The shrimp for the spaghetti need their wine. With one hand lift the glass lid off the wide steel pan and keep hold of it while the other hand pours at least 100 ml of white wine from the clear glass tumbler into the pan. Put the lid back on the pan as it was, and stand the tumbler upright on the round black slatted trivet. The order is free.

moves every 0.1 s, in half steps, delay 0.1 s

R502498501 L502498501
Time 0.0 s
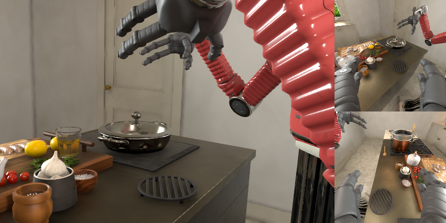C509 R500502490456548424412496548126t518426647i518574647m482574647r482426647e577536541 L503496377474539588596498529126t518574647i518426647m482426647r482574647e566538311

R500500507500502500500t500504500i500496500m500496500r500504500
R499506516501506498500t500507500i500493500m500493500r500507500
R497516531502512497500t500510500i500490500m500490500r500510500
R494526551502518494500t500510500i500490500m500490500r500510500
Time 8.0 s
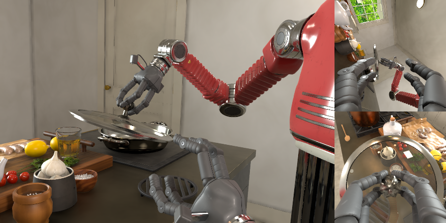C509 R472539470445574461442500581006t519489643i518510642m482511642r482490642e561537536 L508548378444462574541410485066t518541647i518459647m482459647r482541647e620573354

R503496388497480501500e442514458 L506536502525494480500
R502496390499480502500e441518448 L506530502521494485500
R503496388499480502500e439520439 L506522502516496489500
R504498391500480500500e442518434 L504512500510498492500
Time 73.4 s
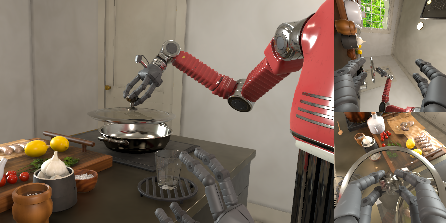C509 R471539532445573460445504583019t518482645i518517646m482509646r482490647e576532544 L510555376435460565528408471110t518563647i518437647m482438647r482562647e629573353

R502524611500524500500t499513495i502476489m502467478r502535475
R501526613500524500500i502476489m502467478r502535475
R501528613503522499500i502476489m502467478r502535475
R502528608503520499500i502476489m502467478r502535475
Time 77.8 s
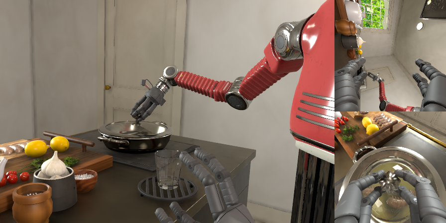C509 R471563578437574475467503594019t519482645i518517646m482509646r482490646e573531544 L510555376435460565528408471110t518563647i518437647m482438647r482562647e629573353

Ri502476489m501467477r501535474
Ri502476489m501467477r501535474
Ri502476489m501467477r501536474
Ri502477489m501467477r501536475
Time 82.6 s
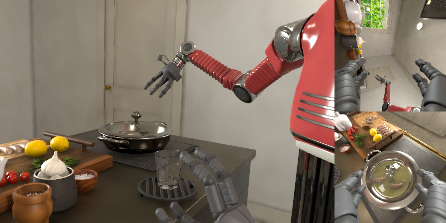C509 R488535585437574475467503594126t518428646i518571646m482571647r482429646e582524550 L511555376436460565528408471110t518563647i518437647m482438647r482562647e629573353

Rm500503500
R500498500
hold
hold
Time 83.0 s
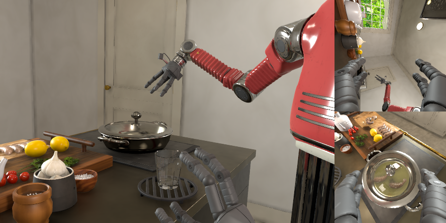C509 R488535585437574475467503594126t518426647i518574647m482574647r482425647e582524550 L510555376435460565528408471110t518563647i518437647m482438647r482562647e629573353

hold
R499498502
hold
hold
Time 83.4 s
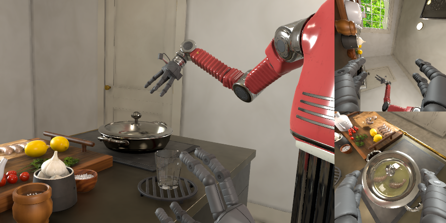C509 R488535585437574475467503594126t518426647i518574647m482574647r482425647e581524550 L511555376435460565528408471110t518563647i518437647m482438647r482562647e629573353

hold
hold
hold
hold
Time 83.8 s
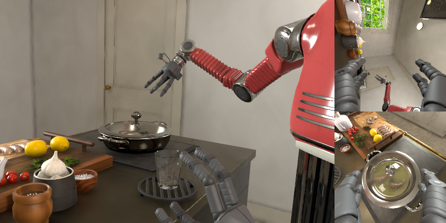C509 R488535585437574475467503594126t518426647i518574647m482574647r482425647e581524550 L511555376435460565528408471110t518563647i518437647m482438647r482562647e629573353

hold
hold
hold
hold
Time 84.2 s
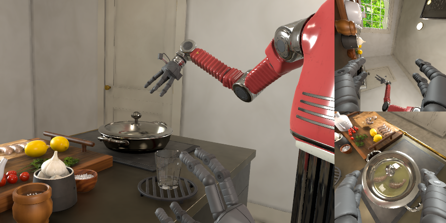C509 R488535585437574475467503594126t518426647i518574647m482574647r482425647e581524550 L511555376435460565528408471110t518563647i518437647m482438647r482562647e629573353

hold
hold
hold
hold
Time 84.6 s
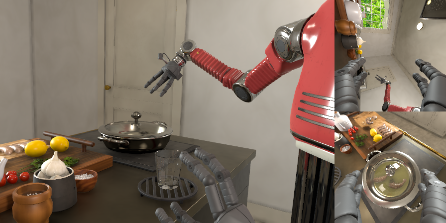C509 R488535585437574475467503594126t518426647i518574647m482574647r482425647e581524550 L510555376435460565528408471110t518563647i518437647m482438647r482562647e629573353

hold
hold
hold
hold
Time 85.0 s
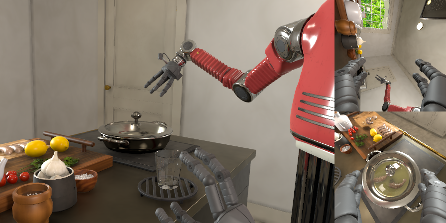C509 R488535585437574475467503594126t518426647i518574647m482574647r482425647e581524550 L510555376435460565528408471110t518563647i518437647m482438647r482562647e629573353

hold
hold
hold
hold
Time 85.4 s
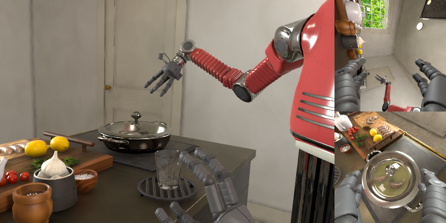C509 R488535585437574475467503594126t518426647i518574647m482574647r482425647e581524550 L510555376435460565528408471110t518563647i518437647m482438647r482562647e629573353

hold
hold
hold
hold
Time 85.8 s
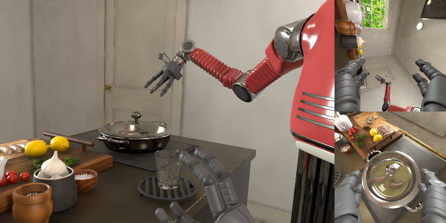C509 R488535585437574475467503594126t518426647i518574647m482574647r482425647e581524550 L510555376435460565528408471110t518563647i518437647m482438647r482562647e629573353

hold
hold
hold
hold
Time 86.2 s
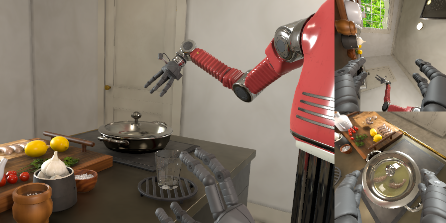C509 R488535585437574475467503594126t518426647i518574647m482574647r482425647e581524550 L510555376435460565528408471110t518563647i518437647m482438647r482562647e629573353

hold
hold
hold
hold
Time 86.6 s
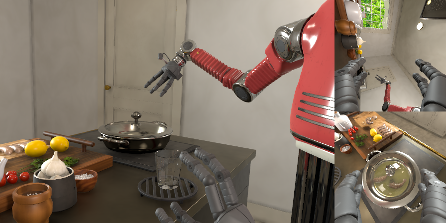C509 R488535585437574475467503594126t518426647i518574647m482574647r482425647e581524550 L510555376435460565528408471110t518563647i518437647m482438647r482562647e629573353

hold
hold
hold
hold
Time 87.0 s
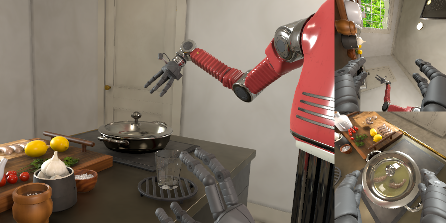C509 R488535585437574475467503594126t518426647i518574647m482574647r482425647e581524550 L510555376435460565528408471110t518563647i518437647m482438647r482562647e629573353

hold
hold
hold
hold
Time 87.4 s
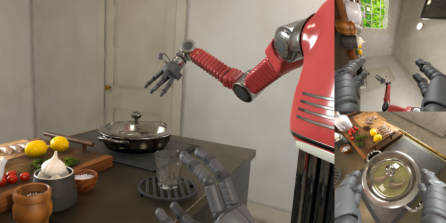C509 R488535585437574475467503594126t518426647i518574647m482574647r482425647e581524550 L510555376435460565528408471110t518563647i518437647m482438647r482562647e629573353

hold
hold
hold
hold
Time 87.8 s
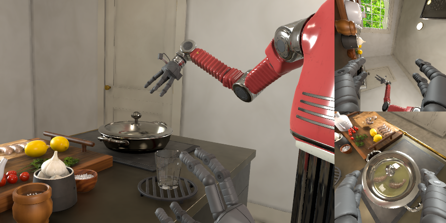C509 R488535585437574475467503594126t518426647i518574647m482574647r482425647e581524550 L510555376435460565528408471110t518563647i518437647m482438647r482562647e629573353

hold
hold
hold
hold
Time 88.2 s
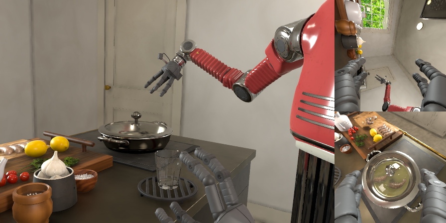C509 R488535585437574475467503594126t518426647i518574647m482574647r482425647e581524550 L510555376435460565528408471110t518563647i518437647m482438647r482562647e629573353

hold
hold
hold
hold
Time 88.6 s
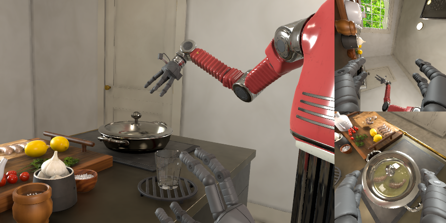C509 R488535585437574475467503594126t518426647i518574647m482574647r482425647e581524550 L510555376435460565528408471110t518563647i518437647m482438647r482562647e629573353

hold
hold
hold
hold
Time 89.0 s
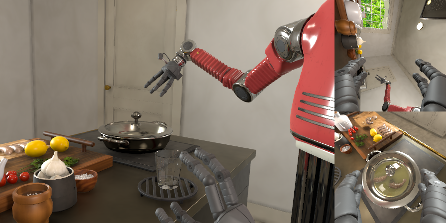C509 R488535585437574475467503594126t518426647i518574647m482574647r482425647e581524550 L510555376435460565528408471110t518563647i518437647m482438647r482562647e629573353

hold
hold
hold
hold
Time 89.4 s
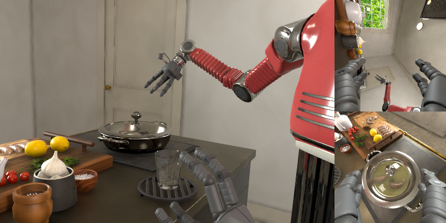C509 R488535585437574475467503594126t518426647i518574647m482574647r482425647e581524550 L510555376435460565528408471110t518563647i518437647m482438647r482562647e629573353

hold
hold
hold
hold
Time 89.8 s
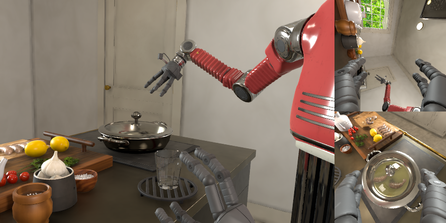C509 R488535585437574475467503594126t518426647i518574647m482574647r482425647e581524550 L510555376435460565528408471110t518563647i518437647m482438647r482562647e629573353

hold
hold
hold
hold
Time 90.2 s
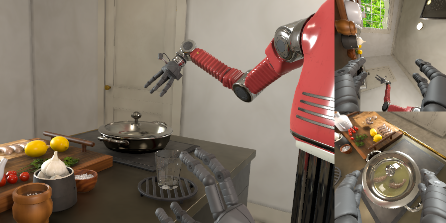C509 R488535585437574475467503594126t518426647i518574647m482574647r482425647e581524550 L510555376435460565528408471110t518563647i518437647m482438647r482562647e629573353

hold
hold
hold
hold
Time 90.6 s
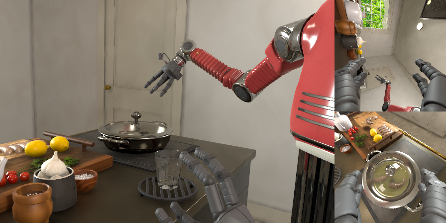C509 R488535585437574475467503594126t518426647i518574647m482574647r482425647e581524550 L510555376435460565528408471110t518563647i518437647m482438647r482562647e629573353

hold
hold
hold
hold
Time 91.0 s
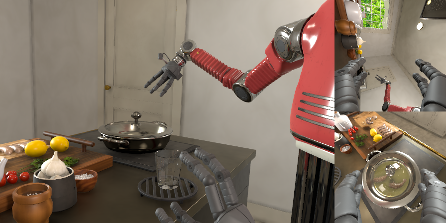C509 R488535585437574475467503594126t518426647i518574647m482574647r482425647e581524550 L510555376435460565528408471110t518563647i518437647m482438647r482562647e629573353

hold
hold
hold
hold
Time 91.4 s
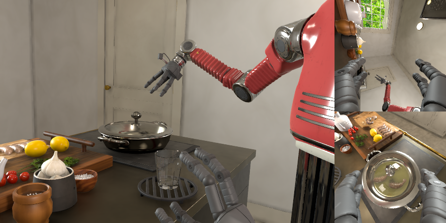C509 R488535585437574475467503594126t518426647i518574647m482574647r482425647e581524550 L510555376435460565528408471110t518563647i518437647m482438647r482562647e629573353

hold
hold
hold
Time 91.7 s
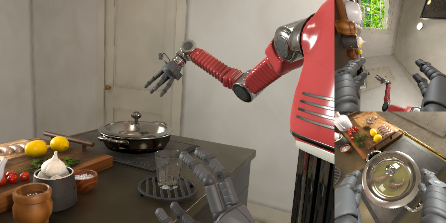C509 R488535585437574475467503594126t518426647i518574647m482574647r482425647e581524550 L510555376435460565528408471110t518563647i518437647m482438647r482562647e629573353

hold
hold
hold
hold
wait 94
done
